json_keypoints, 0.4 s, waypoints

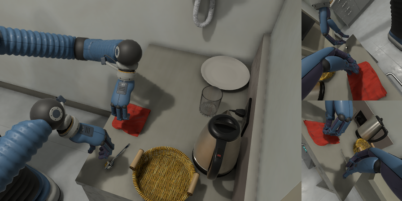R 641 220 832, -4 -3 -100, 87 49 -5, 20, tips 15 24 144, 23 59 142, 6 59 142, -11 60 137. L 630 398 822, -1 6 -100, -24 97 6, 0, tips 15 -38 143, 24 -46 143, 5 -46 143, -10 -46 138. Camera 1013 -76 1613, -31 56 -77, 88 48 -1
{"right": {"points": [645.8, 223.3, 951.8, 623.4, 210.5, 832.9, 658.4, 230.0, 831.0], "thumb": [14.7, 23.9, 144.4], "index": [22.9, 58.9, 142.0], "middle": [6.3, 59.0, 141.9], "ring": [-10.5, 59.9, 137.5]}, "left": {"points": [631.5, 391.4, 941.7, 627.9, 408.0, 822.5, 632.8, 388.6, 821.3], "thumb": [14.8, -38.0, 143.1], "index": [23.8, -46.5, 142.5], "middle": [5.4, -46.0, 142.7], "ring": [-10.4, -45.6, 137.7]}}

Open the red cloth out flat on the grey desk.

{"right": {"points": [645.9, 223.1, 951.8, 623.3, 210.2, 832.9, 658.5, 229.8, 831.0], "thumb": [14.8, 23.6, 144.3], "index": [23.5, 59.3, 142.4], "middle": [6.3, 58.9, 141.9], "ring": [-10.5, 60.2, 137.5]}, "left": {"points": [633.3, 387.8, 932.0, 627.6, 413.0, 813.3, 636.7, 376.6, 811.1], "thumb": [14.9, -24.2, 144.3], "index": [23.8, -58.7, 142.8], "middle": [6.0, -59.8, 143.5], "ring": [-10.4, -59.9, 137.6]}}
